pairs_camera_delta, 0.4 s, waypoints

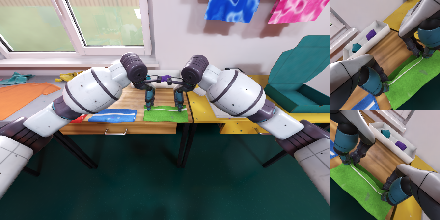R 79 -12 622, 3 87 49, -16 -48 86, 0, tips 21 48 153, 30 64 155, 6 62 154. L -88 -21 625, -4 87 49, -16 48 -86, 0, tips 21 -45 154, 30 -62 155, 6 -60 154. Base. Head 0 42. Camera 1221, 0 -74 -67

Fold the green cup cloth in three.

R: position x=+1 y=+3 z=+13 rotation rx=-9.4 ry=+1.2 rz=-1.3 thumb thumb_x=+1 thumb_y=+11 thumb_z=-3 index index_x=+0 index_y=-10 index_z=-3 middle middle_x=+0 middle_y=-2 middle_z=-1 | L: position x=+0 y=+3 z=+13 rotation rx=-9.2 ry=-0.9 rz=+1.1 thumb thumb_x=+1 thumb_y=-12 thumb_z=-3 index index_x=-1 index_y=+8 index_z=-3 middle middle_x=+0 middle_y=+2 middle_z=-1 | base forward=+0 left=+0 turn_left=+0.0
